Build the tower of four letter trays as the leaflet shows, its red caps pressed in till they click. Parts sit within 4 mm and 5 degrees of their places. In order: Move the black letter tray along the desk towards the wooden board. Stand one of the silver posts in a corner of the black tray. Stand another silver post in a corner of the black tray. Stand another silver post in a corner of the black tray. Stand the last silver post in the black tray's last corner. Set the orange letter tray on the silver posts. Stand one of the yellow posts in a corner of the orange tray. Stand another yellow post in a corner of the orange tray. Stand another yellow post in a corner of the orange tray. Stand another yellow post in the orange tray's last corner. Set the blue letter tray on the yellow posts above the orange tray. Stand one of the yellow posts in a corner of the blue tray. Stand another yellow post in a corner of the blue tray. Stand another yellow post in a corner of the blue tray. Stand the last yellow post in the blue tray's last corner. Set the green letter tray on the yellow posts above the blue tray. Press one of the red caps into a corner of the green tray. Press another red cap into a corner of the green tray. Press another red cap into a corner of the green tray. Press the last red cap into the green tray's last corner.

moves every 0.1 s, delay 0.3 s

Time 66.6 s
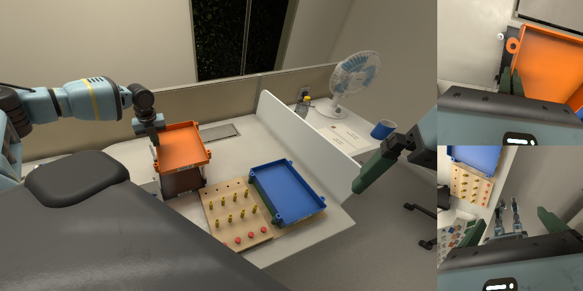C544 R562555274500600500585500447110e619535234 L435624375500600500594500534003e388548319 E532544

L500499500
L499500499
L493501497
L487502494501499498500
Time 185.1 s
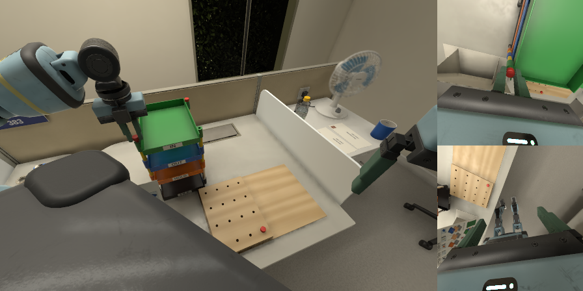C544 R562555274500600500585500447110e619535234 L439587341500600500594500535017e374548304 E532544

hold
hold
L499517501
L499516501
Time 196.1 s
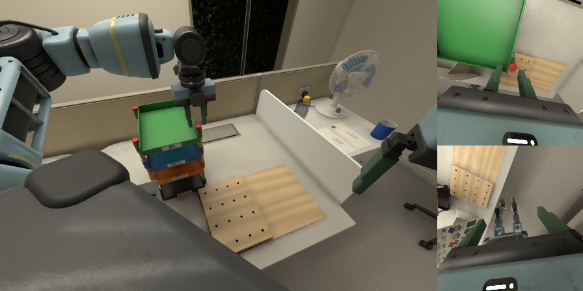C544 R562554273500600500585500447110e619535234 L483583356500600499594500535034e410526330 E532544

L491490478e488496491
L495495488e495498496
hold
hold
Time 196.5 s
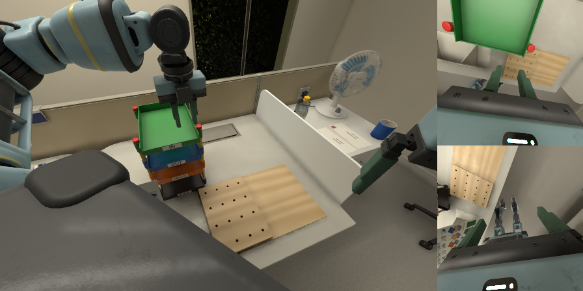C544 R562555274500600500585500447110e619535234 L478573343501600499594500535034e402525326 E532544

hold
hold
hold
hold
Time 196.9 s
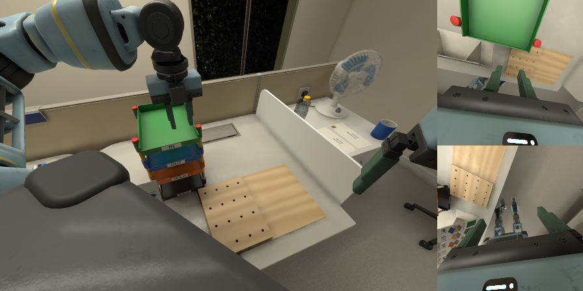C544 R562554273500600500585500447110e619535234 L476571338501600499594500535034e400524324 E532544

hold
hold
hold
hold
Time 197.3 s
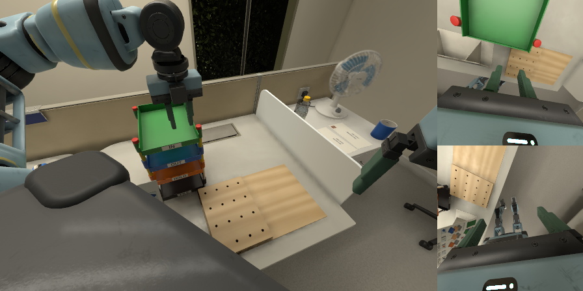C544 R562554273500600500585500447110e619535234 L476571338500600499594500535034e401524324 E532544

hold
hold
hold
hold
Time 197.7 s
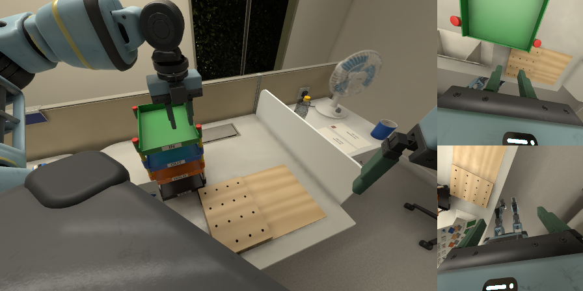C544 R562554273500600500585500447110e619535234 L476571338500600499594500535034e401524324 E532544

done
